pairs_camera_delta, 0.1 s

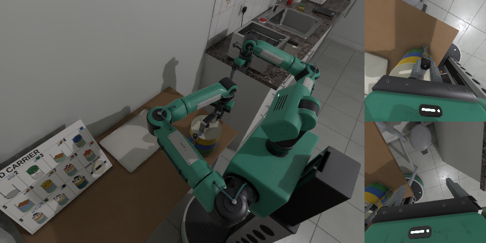R 338 -288 1274, -9 62 78, 76 -47 46, 110. L 195 -33 1147, -8 62 78, 88 41 -24, 25. Base. Camera 1034, 8 -62 -78

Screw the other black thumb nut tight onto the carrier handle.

R: position x=+0 y=+0 z=+0 | L: position x=+0 y=+1 z=+0 rotation rx=+0.4 ry=-4.0 rz=-4.6 grip=-25 | base forward=+0 left=+0 turn_left=+0.0
